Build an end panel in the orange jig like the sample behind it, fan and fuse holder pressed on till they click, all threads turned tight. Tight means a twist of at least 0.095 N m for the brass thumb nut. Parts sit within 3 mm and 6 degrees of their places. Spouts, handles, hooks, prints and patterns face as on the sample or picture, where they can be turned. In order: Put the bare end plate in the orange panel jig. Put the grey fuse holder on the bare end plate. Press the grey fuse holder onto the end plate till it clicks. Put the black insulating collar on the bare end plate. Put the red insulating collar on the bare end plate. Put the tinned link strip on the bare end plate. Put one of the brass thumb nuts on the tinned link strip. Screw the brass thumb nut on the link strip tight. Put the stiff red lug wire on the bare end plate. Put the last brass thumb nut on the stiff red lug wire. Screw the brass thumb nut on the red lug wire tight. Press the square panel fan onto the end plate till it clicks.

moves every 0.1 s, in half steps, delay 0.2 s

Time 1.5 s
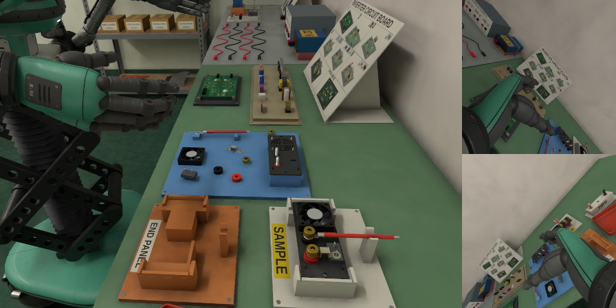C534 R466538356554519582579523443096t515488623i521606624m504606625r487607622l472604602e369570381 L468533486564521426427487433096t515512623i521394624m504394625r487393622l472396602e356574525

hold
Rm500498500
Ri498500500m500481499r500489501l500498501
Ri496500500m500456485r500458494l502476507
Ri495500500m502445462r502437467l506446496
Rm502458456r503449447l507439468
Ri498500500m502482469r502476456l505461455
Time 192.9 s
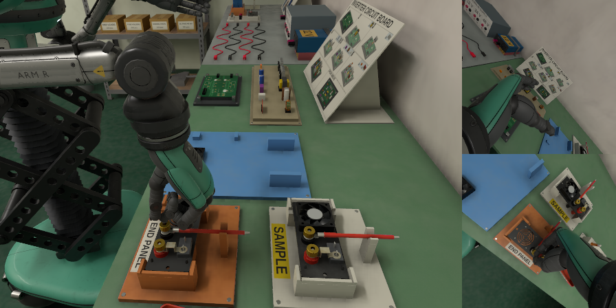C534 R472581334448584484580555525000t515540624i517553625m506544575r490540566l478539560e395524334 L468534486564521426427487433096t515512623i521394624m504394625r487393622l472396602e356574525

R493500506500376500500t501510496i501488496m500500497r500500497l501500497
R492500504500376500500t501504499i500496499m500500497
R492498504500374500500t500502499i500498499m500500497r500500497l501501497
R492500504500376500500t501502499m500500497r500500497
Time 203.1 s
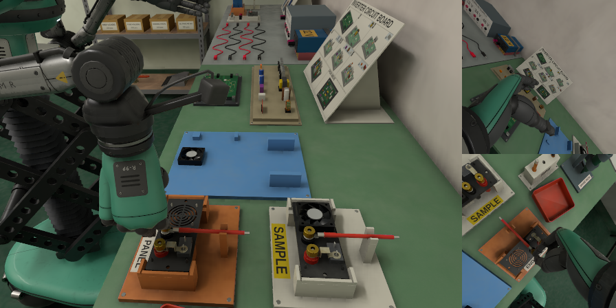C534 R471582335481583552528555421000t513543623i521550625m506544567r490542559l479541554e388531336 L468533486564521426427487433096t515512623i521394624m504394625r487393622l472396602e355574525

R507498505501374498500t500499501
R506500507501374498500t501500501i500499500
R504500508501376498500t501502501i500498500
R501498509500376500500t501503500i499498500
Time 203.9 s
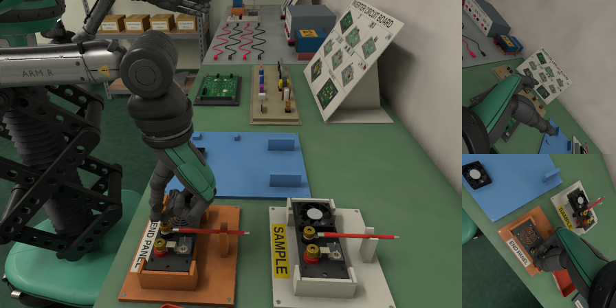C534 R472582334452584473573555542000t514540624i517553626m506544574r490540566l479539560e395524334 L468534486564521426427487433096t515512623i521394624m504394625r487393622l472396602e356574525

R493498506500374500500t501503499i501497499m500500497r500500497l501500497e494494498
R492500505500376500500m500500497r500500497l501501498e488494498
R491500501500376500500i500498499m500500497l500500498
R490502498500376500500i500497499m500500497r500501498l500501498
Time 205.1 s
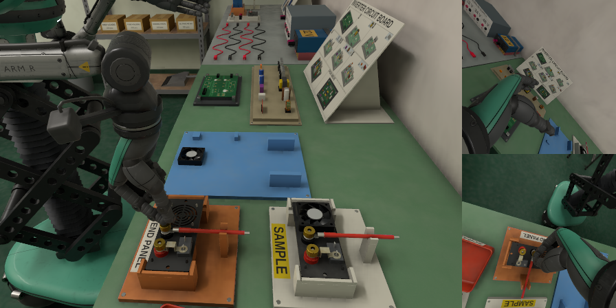C534 R471584336550583477424555535000t514537624i518547624m506544568r490541560l479540554e387523333 L468533487564521426427487433096t515512623i521394624m504394625r487393622l472396602e356575525

R513510500502626501500i500504501
R511510498502628501500t501506498i500505501e527502502
R510510495502628501500e521500501
R509508493502628501500t501505498e516502502
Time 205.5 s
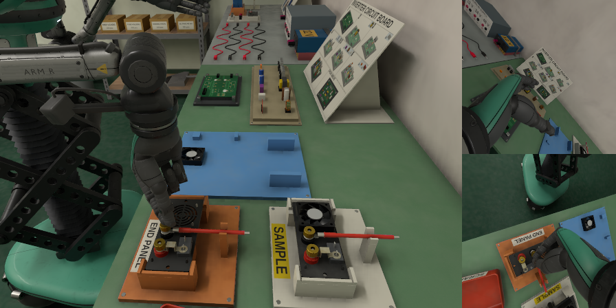C534 R472585336518584448472555579000t514536624i519546623m506544568r490541560l478541555e393524334 L468534487564521426427487433096t515512623i521394624m504394625r487393622l472396602e356575525

R508508490500628500500i499505502e514506503
R506508489500628500500e505510504
R502508488501628498500i500505502e496516505
R500508487501628498500e492518505
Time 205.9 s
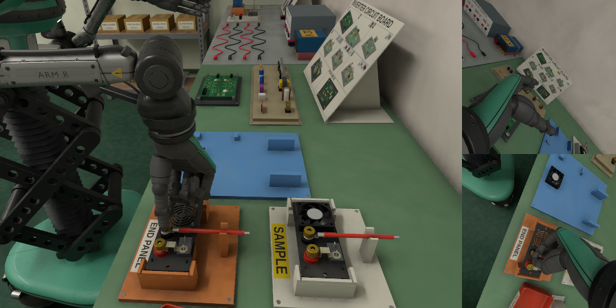C534 R473585335472584453542555572000t514536624i518546623m506544568r490541560l478541555e396525334 L468534487564521426427487433096t515512623i521394624m504394625r487393622l472396602e356574525

R499508487500628500500t500504499i500506502e487520506
R496510488500628500500e485524507
R493510489500628500500e480526508
R493508491500626500500e475528510
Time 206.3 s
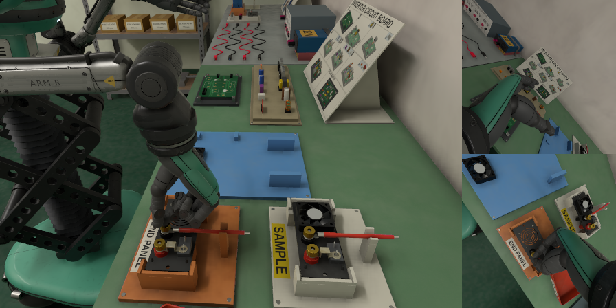C534 R472585334448584486581554523000t514536624i519547623m506544568r490541560l478541555e395527335 L468533486564521426427487433096t515512623i521394624m504394625r487393622l472396602e356574525

R490508492499626502500e474530512
R489508496499628502500e474532514
R488508498499628502500e473534516
R489508500500628500500t501503499e473538520
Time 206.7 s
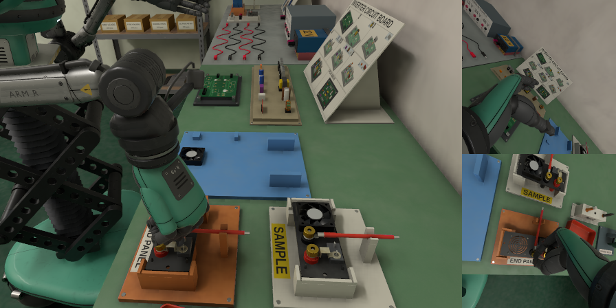C534 R471585334459584536564555446000t514536624i519546622m506544568r490541560l478541555e390534337 L468533486564521426427487433096t515512623i521394624m504394625r487393622l472396602e356574525

R489508502500626500500e479540522
R490508505499626502500e484542526
R492508505501622503500e488524515
R496506505501584503500i500507503e492504504
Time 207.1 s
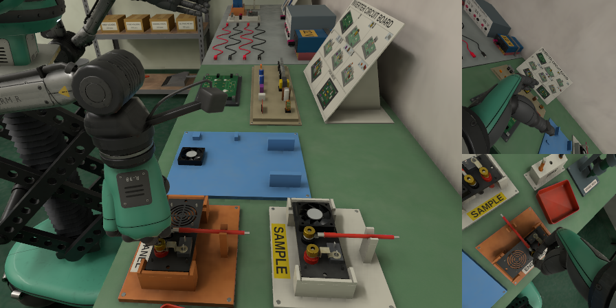C534 R470585334502584555500555416000t514536624i519546622m506544568r490541560l478541555e385542341 L468533487564521426427487433096t515512623i521394624m504394625r487393622l472396602e356575525

R499506502501538503500
Rt500503499
hold
hold
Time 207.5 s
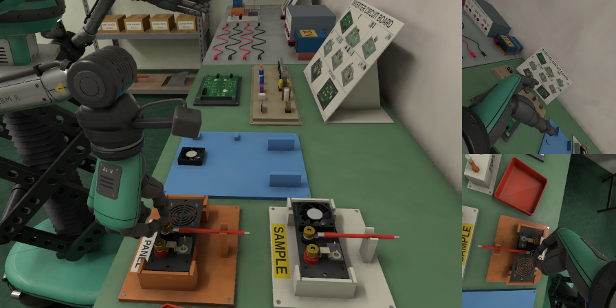C534 R470585335526584548461555426000t514536623i519547622m506544568r490541560l478541555e384542342 L468533487564521426427487433096t515512623i521394624m504394625r487393622l472396602e356574525

hold
R504492501
R506478502500494500500e503478486
R509480499500454500500e503458475
R508490496500408500500t501506499i500496499e508452473
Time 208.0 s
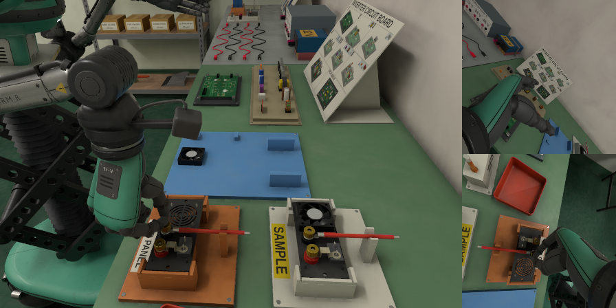C534 R470584335525584549461555426000t514537623i519550624m506544568r490541560l478541555e384541341 L468534486564521426427487433096t515512623i521394624m504394625r487393622l472396602e356574525

R508498496500382500500t502510497i501491496m500500498r500501499l500500498e512458479
R509498499500376500500m500500497r500501498
R510498502500376500500t501504499i500496499r500501497l500501498
R507500503500376500500t500500501i498501501m500501498l500501498
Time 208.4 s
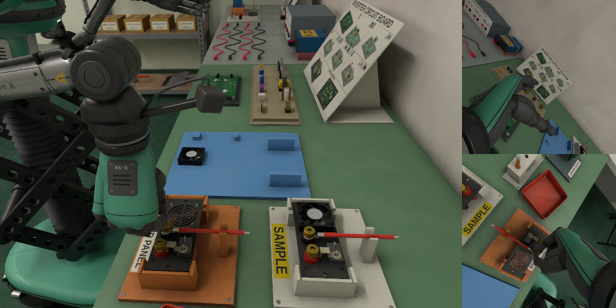C534 R471582335498584555503555416000t514541622i519551624m506544568r490541560l478541555e386534337 L468533486564521426427487433096t515512623i521394624m504394625r487393622l472396602e356574525

R507500503501374498500t500499500m500501500r499500500l501500500
R507500505501374498500m500500501r500499502l501499501
R505500508499376497500t500495501i499503501m500499509r500498509l501498507
R504498508499376497500t501497501i500502500
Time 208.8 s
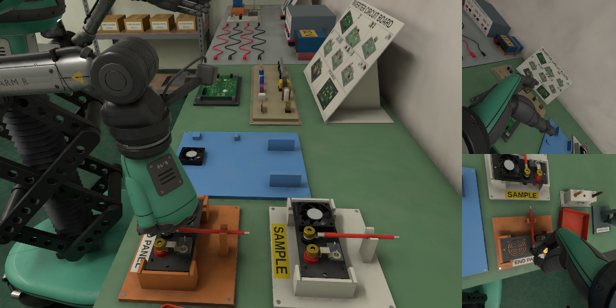C534 R471582334456583534566555449000t514540623i518552625m506545565r490542557l478541552e391528335 L468534486564521426427487433096t515512623i521394624m504394625r487393622l472396602e355574525

R501500509500376500500i500501500
R499500508500376500500t501501501i500499500
R497500509500376500500i499498500e506486496
R495498509500374500500t500502500e500486496
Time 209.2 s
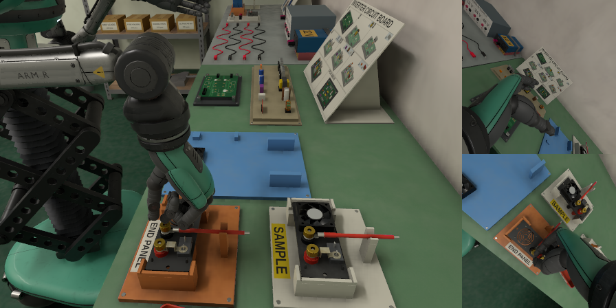C534 R472582334448584483579555526000t515537624i518554625m506544574r490540566l479539559e395524334 L468534486564521426427487433096t515512623i521394624m504394625r487393622l472396602e356574525

R495498507500374500500t500504500e495488496
R494500504502376501500t500504500i500499500e493492497
R492500504502376501500t500504500
R490500503500376500500t501504499i501495499r500500499
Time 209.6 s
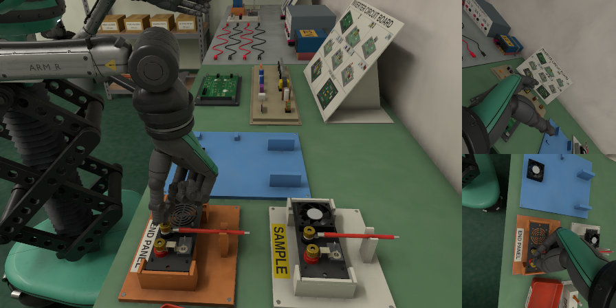C534 R472582334480584449531555578000t515539624i517553626m506544574r490540566l479539559e395522333 L468534486564521426427487433096t515512623i521394624m504394625r487393622l472396602e356574525

R489502500500376500500t501508497i501489497m500500498r500500497l500500498
R490504498500376500500i501491497m500500497e477496498
R493506497500376500500t501505498i501494498m500500497r500500497l500500497
R493508495499382502500t501504499i501496499m500500497r500500497
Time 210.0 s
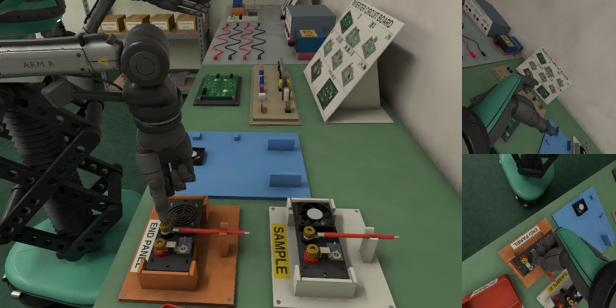C534 R472582335526584452460555574000t515541624i517551626m506544573r490540565l479539558e390523333 L468533486564521426427487433096t515512623i521394624m504394625r487393622l472396602e356574525

R494514498499424502500m500500497l500501498e490492498
R496520500500476500500r500501498e497486497
R503518503500542500500t500505498i500498499
R509516503502594501500t500504499i500504501m500500501r500500501l501500501
